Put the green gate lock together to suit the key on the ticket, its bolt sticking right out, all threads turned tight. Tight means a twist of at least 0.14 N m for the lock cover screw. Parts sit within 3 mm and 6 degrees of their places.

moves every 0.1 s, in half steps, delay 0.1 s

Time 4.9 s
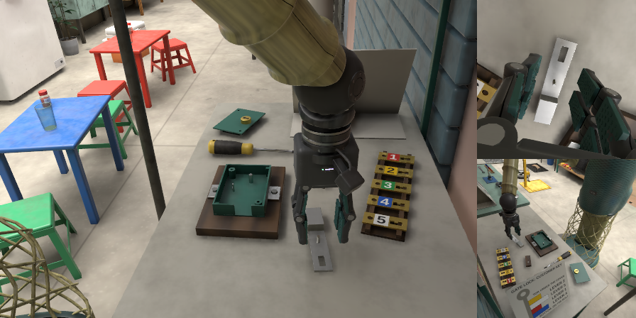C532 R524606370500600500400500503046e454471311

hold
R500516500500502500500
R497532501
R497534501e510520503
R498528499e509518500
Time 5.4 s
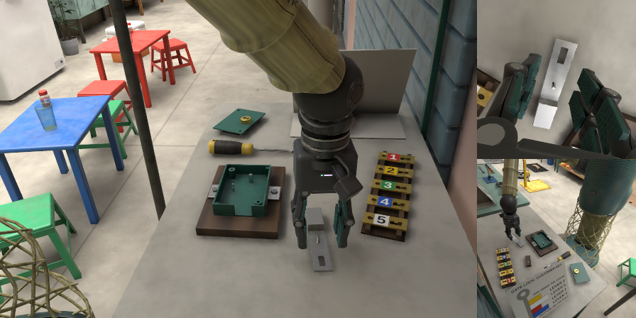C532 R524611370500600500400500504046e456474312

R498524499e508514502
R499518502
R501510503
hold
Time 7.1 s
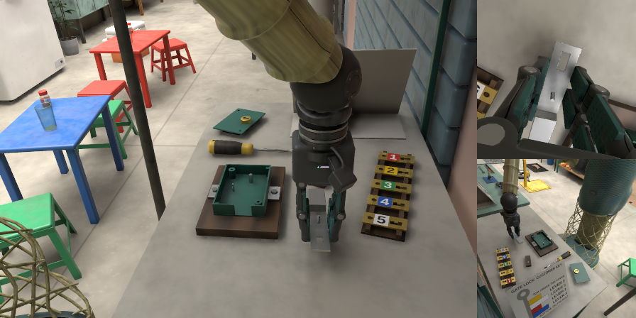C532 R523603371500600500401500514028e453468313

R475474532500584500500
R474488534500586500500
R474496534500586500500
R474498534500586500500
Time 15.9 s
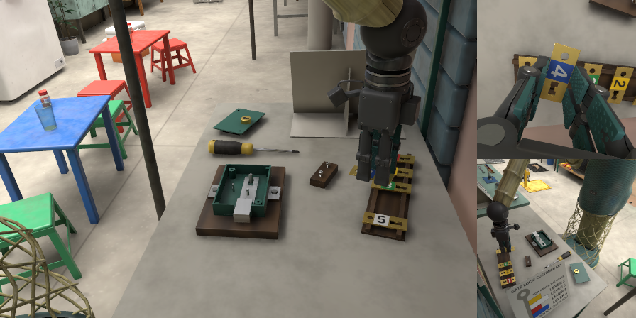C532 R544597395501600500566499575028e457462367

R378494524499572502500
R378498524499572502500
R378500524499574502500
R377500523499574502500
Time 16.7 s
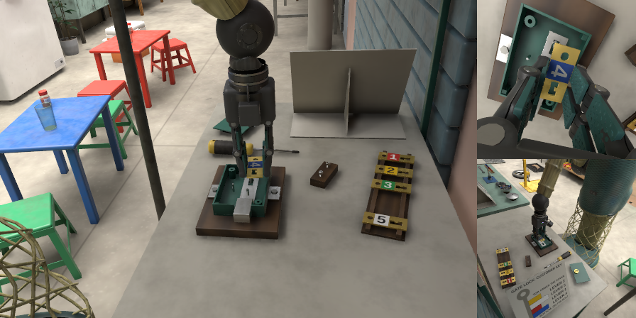C532 R499599405501600500600499490028e433442394

R494528504e513516506
R499516502500500500500e509510500
Re503502499
hold
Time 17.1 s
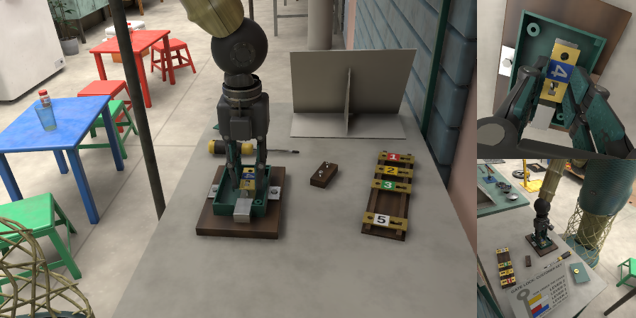C532 R497604405500600500599500485028e435445396

hold
R500502500
R500506500
R500512500
R500516500500498500500
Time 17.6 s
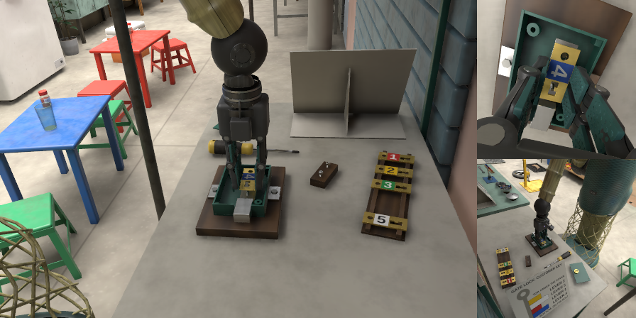C532 R497605405500600500599500485028e436445396

R500518500
R500518500
R499510502
hold
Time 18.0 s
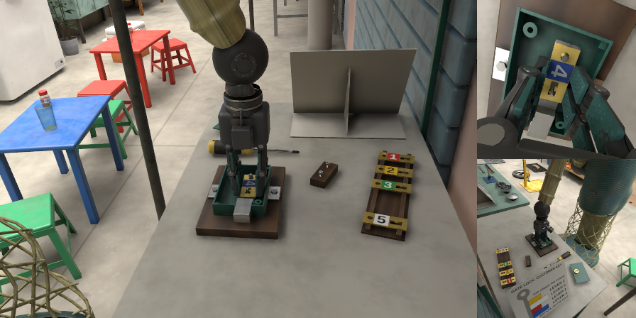C532 R497609405500600500599500486028e438448396

hold
hold
R500500500500500500510
R500500500500500500506
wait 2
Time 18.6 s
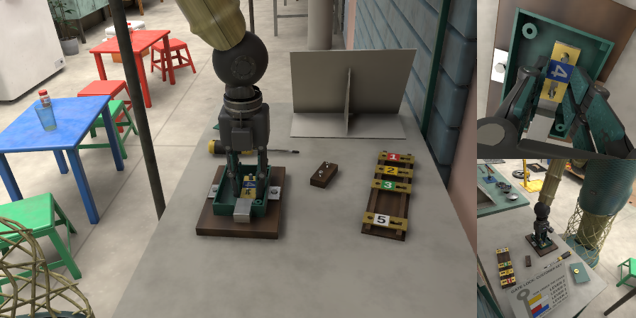C532 R497609406500600500599500486028e438448397

hold
hold
hold
hold
R500488500
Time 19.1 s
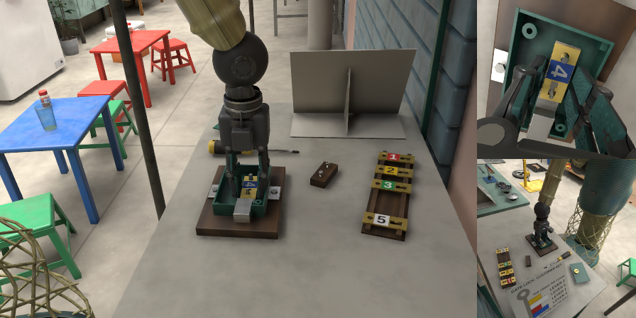C532 R497609406500600500599500486034e438448397

R500466500
R512448504500494500500
R532440512500484500500
R565454521500470500500
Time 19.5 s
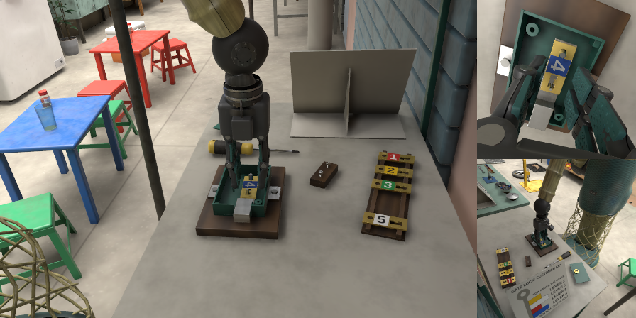C532 R498603406500600500599500488034e435444396

R598478531500452500500
R616498536500444500500
R624502539500442500500e570564468
R624500539500440500504e571572466
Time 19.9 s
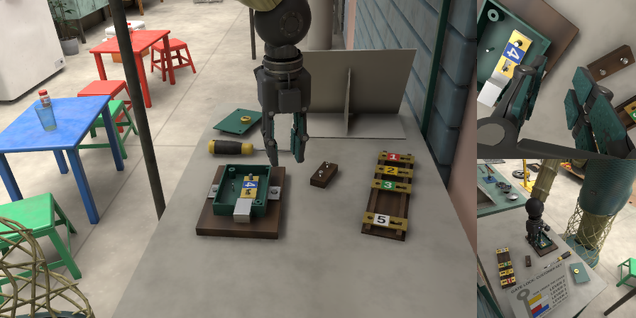C532 R521596413500600500597500526034e445453390

R620500537503440499500e567578473
R619502539503440499500e564588478
R623502541501440498500e564600483
R617504538502444496500e557606493
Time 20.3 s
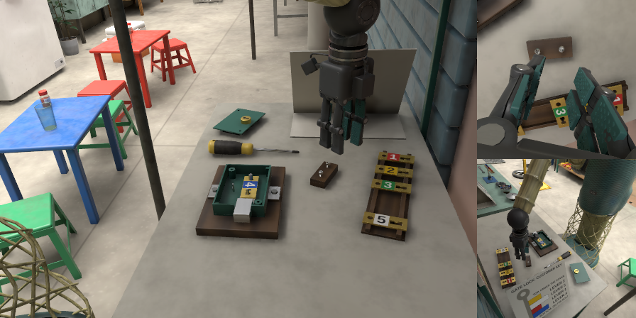C532 R545596419499600500579501562038e456467386

R607504536504448497500e551612501
R596508532501452498500e544620506
R571528524501466498500e530608511
R544548515502478496500
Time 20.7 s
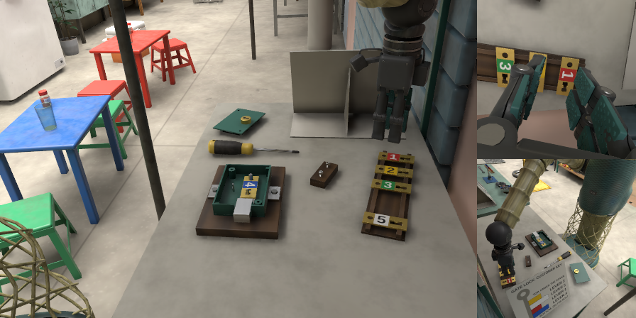C532 R569597426499600499548501588038e467492385

R518544509
R503528504501498498500
R497514501
hold
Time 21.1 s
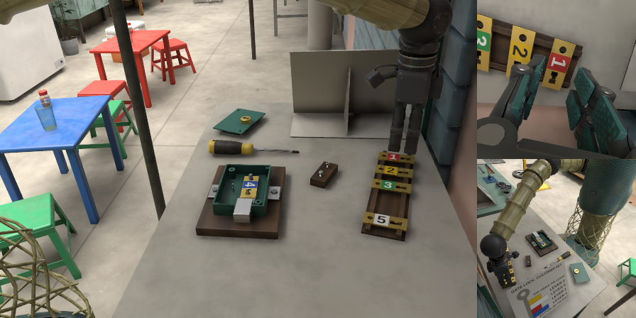C532 R575605428499600500539500592038e471506387

hold
hold
R498510499
R498522499
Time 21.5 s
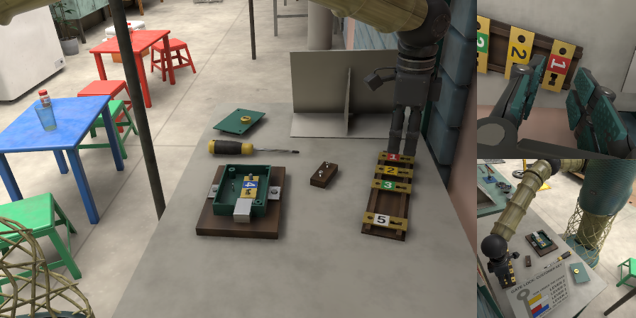C532 R575607428500600500540500592038e471506387

R498530499500502500500
R500528500
R498516499
R500504500
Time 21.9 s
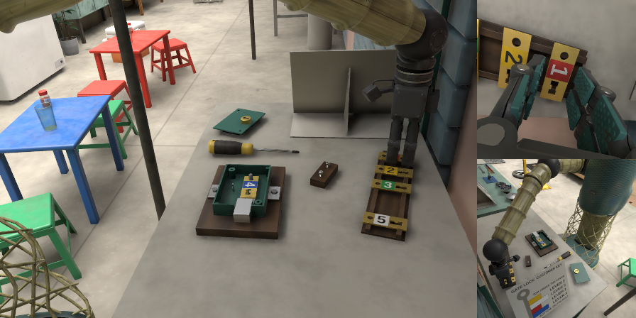C532 R575612427500600500540500592038e471509387

hold
hold
R500500500500500500481
hold
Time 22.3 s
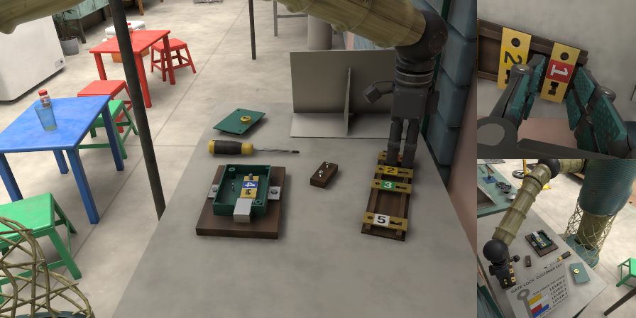C532 R575612427500600500540500591033e471509387

hold
hold
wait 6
R498484499
R496462498
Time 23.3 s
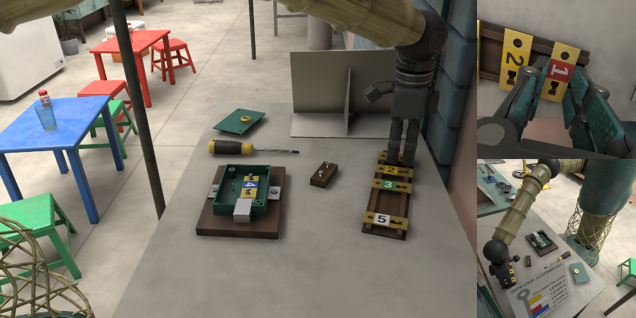C532 R575612427500600500540500591028e471508387

R485436495500506500500
R465426489500516500500
R436442480500532500500
R408470470499546502500
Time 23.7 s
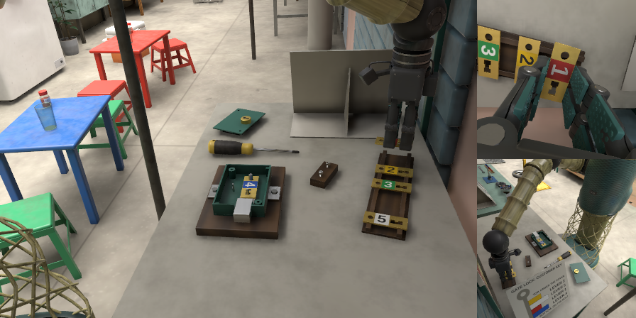C532 R571601426501600500546500589028e468495386

R390488465499552502500
R382496464499556502500e444392501
R376498463498560504500e441402506
R375498460498562504500
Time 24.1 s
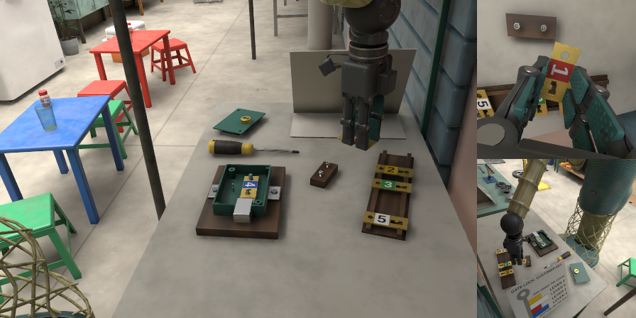C532 R548597420501600500575499566028e457468385

R375498460499562502500
R376500463499560502500
R376500461498560504500
R378502462498558504500
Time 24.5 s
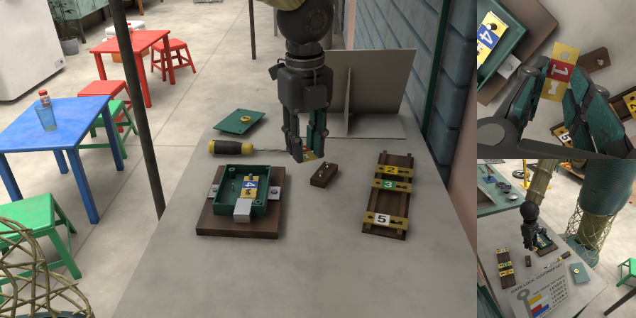C532 R520596412501600500597499524028e442450390

R400514468499548502500
R430530479499534502500
R465536489499518502500
R489534499
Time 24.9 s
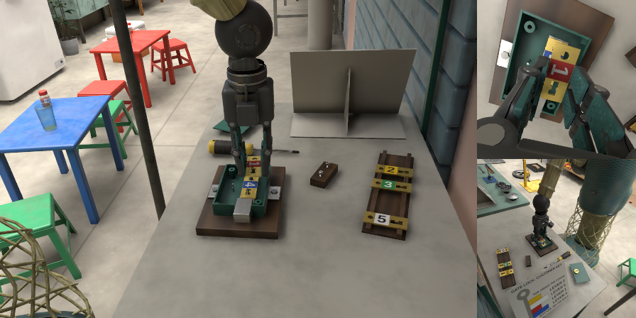C532 R498600405500600500599500487028e433443396

R497520501
R499506502500500500500
hold
hold
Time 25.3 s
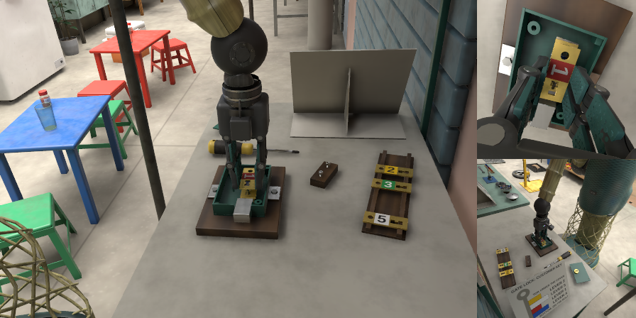C532 R497604405500600500599500486028e435444397

R500504500
R500506500
R500510500
R500514500e513510493
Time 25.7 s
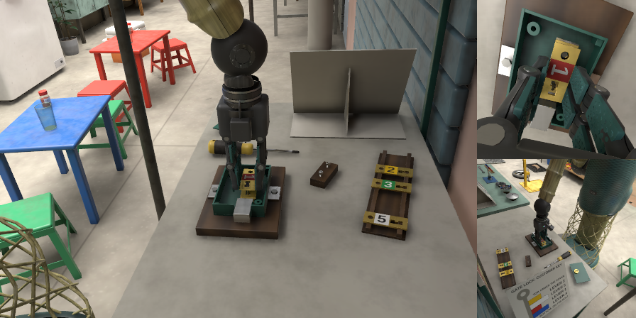C532 R497605405500600500599500486028e435445397

R500518500
R500516500
hold
hold
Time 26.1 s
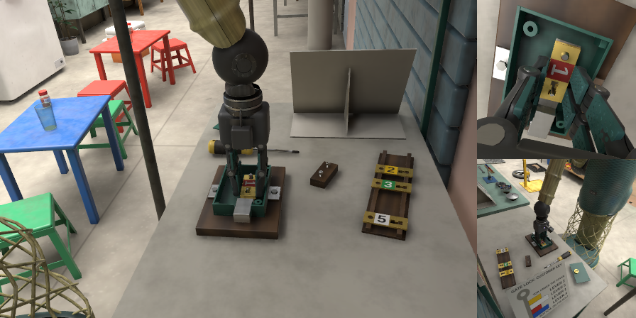C532 R497608405500600500599500486028e438447396

R500502500500500500510
R500502500500500500506
hold
hold
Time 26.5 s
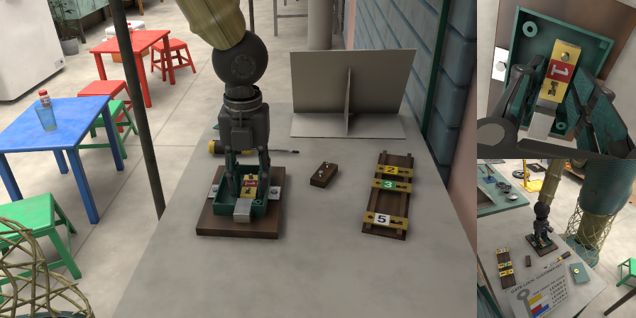C532 R497609405500600500599500486038e438447396

R500496500
R500480500
R503460499500498500500
R517444493500488500500
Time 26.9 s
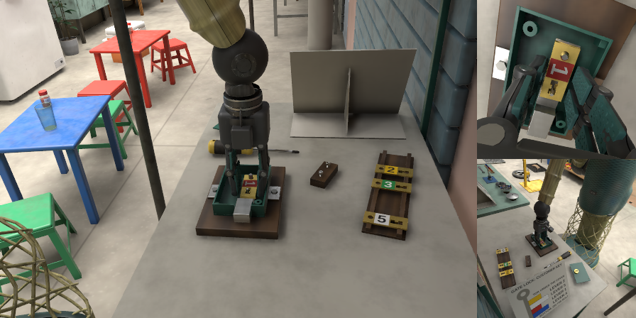C532 R497607405500600500599500486034e437446396

R540444482500474500500
R576464469500452500500
R599490458502436501504
R610502454502428501500
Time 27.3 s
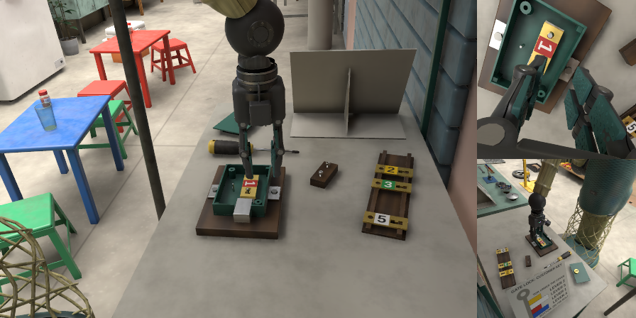C532 R506596401501600500600499507034e437442388

R613502453500428500500
R610498454498428499500e562556412
R609500456501428498500e558560410
R610504454501428498500e554568419
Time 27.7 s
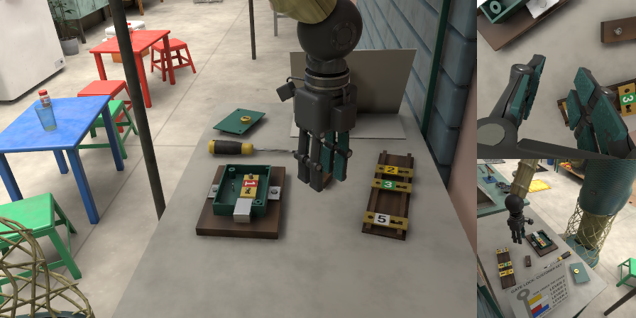C532 R531596390499600500581501559038e451453367

R605508456501432498500
R575526470501450498500
R541542485501472498500
R515542496
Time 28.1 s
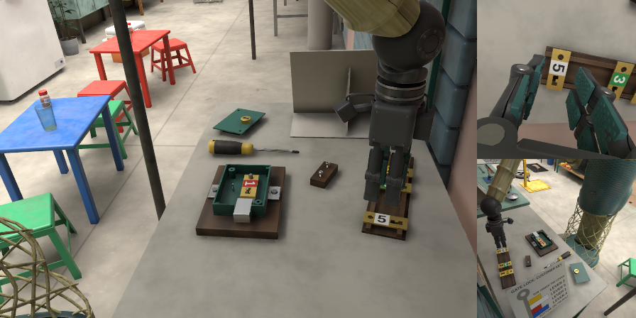C532 R552599380499600500545500589038e461469352

R502528501
R498514504499500497500
hold
hold
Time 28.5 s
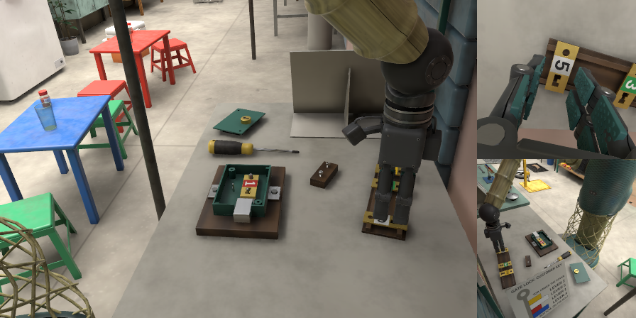C532 R554606379500600500540500592038e464474352

hold
hold
R502510501
R503522504500498500500
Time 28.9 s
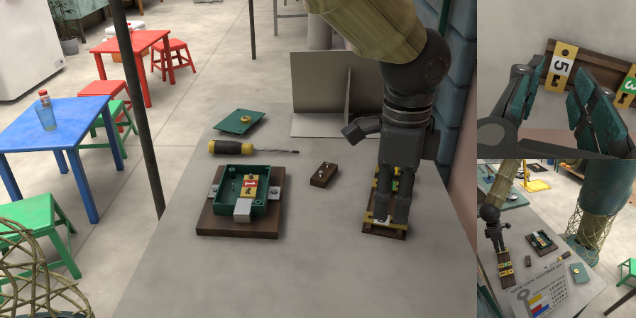C532 R554607380500600500540500592038e464475352

R501530503
R500528500
R498518499
hold
